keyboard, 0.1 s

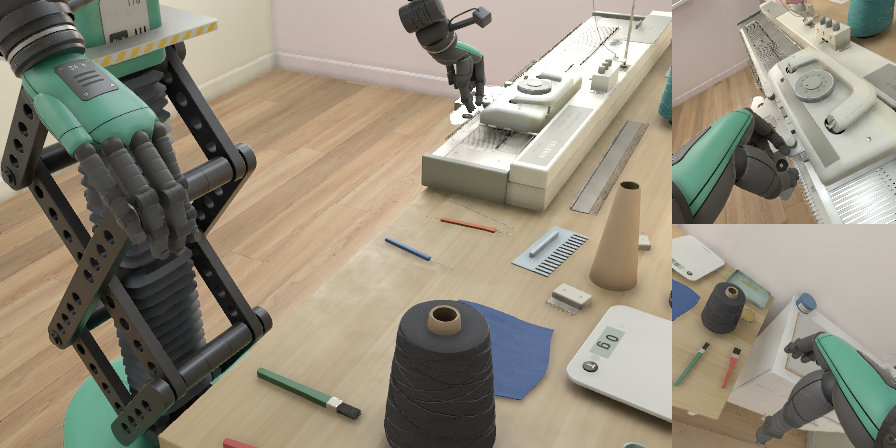R -179 298 548, 0 100 0, 79 0 -61, 96, tips 15 -12 123, 21 106 124, 4 106 125, -13 107 122, -28 104 102. L 247 510 1333, 21 97 -15, -55 -1 -83, 10, tips 15 -28 124, 16 -61 124, 7 -44 74, -10 -40 66, -21 -39 59. Camera 586, -2 50 87, 100 4 0

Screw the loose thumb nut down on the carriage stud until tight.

L> d3 w3 z4
